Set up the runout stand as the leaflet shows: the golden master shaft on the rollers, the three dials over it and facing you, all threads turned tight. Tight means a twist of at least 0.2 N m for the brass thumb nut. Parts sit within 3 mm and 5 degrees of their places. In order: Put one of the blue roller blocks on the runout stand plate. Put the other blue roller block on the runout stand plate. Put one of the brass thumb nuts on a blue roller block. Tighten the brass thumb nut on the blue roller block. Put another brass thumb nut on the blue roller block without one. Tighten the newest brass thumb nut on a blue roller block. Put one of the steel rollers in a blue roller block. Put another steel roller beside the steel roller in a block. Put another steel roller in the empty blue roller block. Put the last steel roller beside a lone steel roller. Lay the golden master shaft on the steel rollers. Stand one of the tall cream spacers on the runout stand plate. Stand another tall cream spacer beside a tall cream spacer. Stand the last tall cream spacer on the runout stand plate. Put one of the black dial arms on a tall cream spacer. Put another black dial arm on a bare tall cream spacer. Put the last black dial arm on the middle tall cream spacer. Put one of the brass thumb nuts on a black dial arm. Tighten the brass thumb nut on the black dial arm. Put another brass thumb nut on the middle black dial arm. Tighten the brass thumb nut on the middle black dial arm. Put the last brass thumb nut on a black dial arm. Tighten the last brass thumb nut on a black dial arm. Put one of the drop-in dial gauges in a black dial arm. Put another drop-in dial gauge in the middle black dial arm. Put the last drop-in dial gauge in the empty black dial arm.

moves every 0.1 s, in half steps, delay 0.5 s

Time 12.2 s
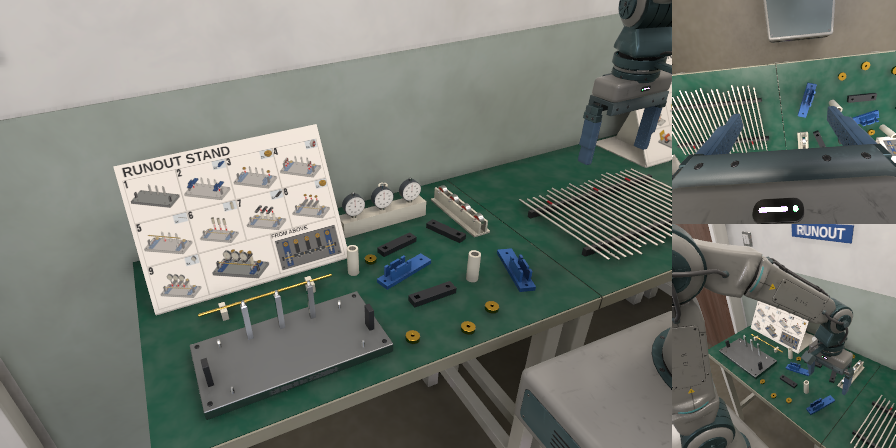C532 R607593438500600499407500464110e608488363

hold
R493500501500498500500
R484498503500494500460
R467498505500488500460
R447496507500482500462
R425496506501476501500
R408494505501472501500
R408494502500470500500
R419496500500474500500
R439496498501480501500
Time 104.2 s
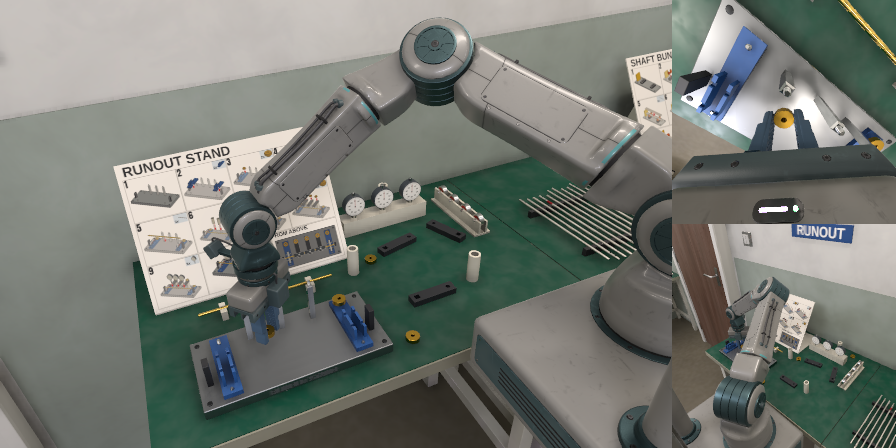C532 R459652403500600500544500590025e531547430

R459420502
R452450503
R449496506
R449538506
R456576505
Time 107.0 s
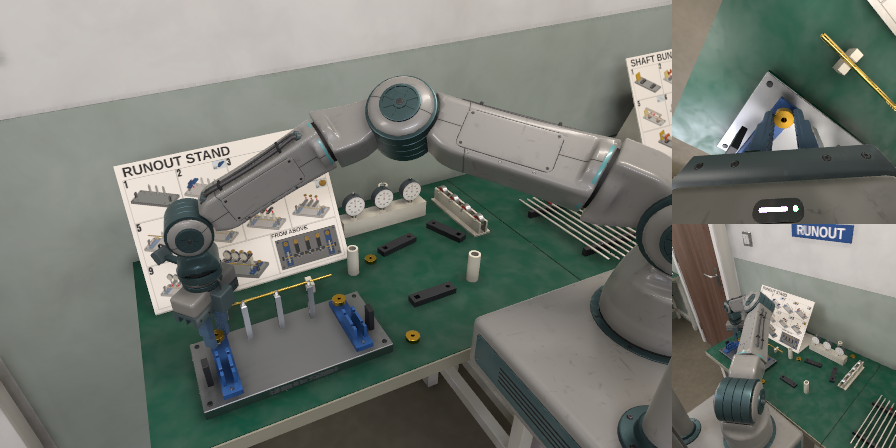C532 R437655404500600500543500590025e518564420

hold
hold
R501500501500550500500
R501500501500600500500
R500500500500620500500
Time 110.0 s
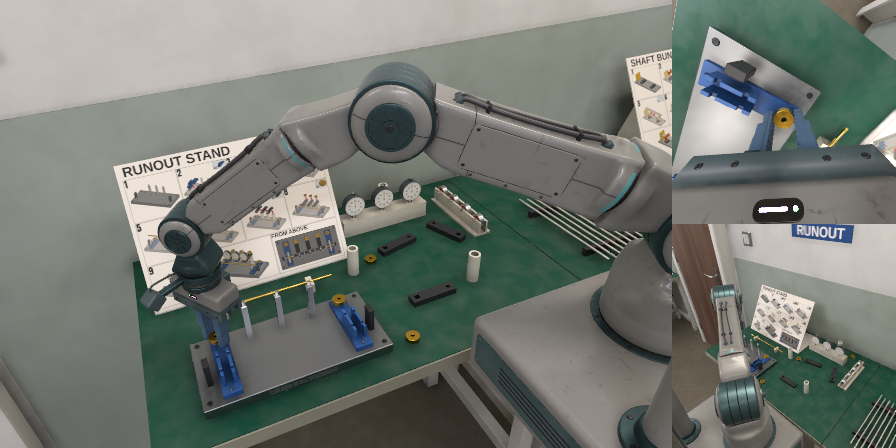C532 R437655405500600500431500572025e511550389

R501500499500450500500
R501500501501406501500
R501500501501382501500
R501500501501378499500e508502536
R501500501501380499500
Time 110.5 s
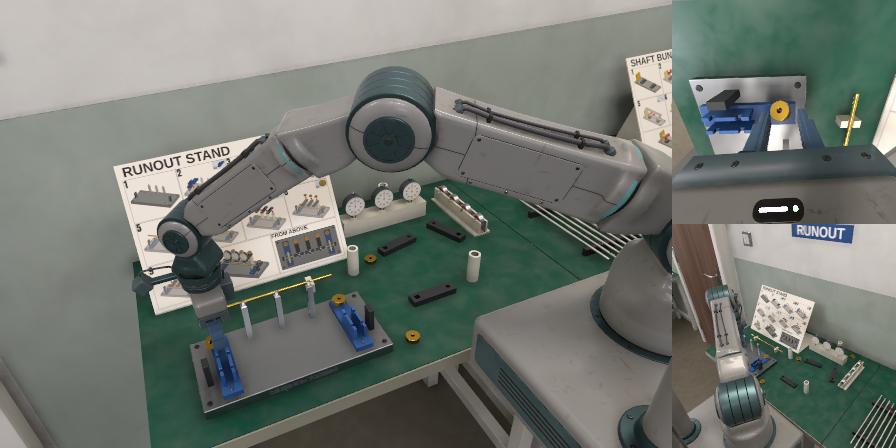C532 R437656404500600500455500589034e510551387

R501500501501380499500
R500498500501380499500
R500500500500378500500
R501500501500378500500
R501500501501380499500
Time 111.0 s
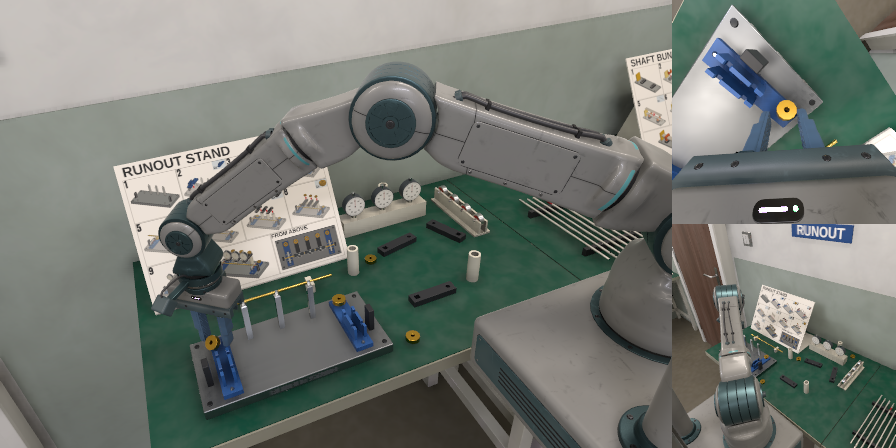C532 R437656405500600500400500510034e512551395

R501500499503380500500
R500500500500380500500e508512533
R501500501500380500500
R501500501501380499500
R501500499501378499500
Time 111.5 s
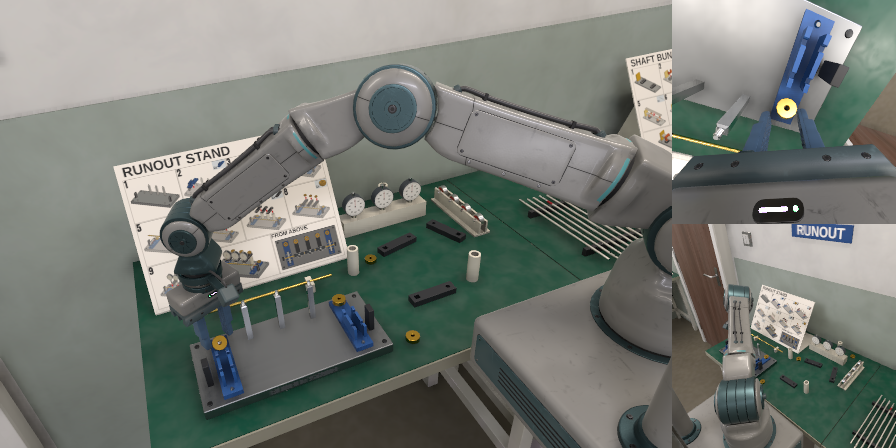C532 R437656405500600500439500420034e513552401

R500500500500378500500
R501500501500380500500
R501500501501380501500
R500500500503378500500e506520524
R500500500501380499500
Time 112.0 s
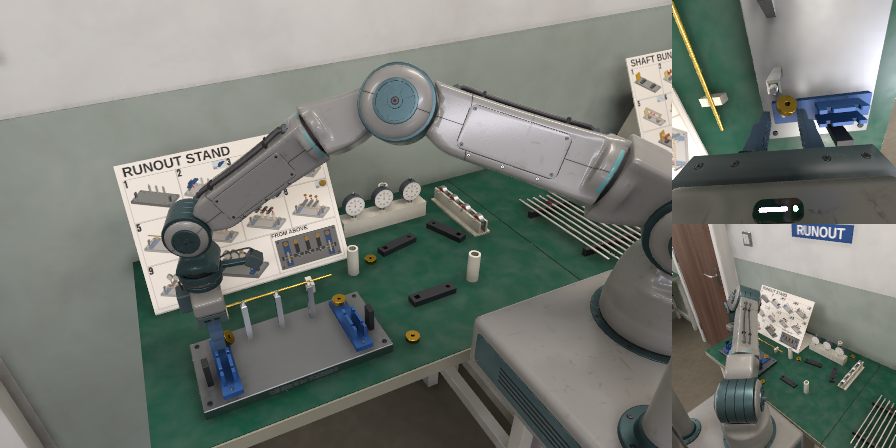C532 R437656404500600500545500411034e515555409

R500502500500380500500
R500500500500380500500
R503500500501378499500
R501500501501386499466
R500500500500428500500
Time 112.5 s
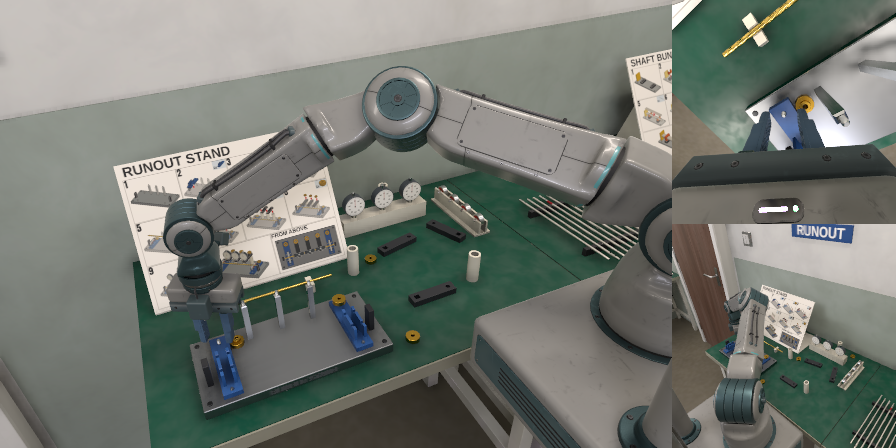C532 R437656404500600500599500513034e517560416

R500500500
hold
hold
hold
R500500500500550500500
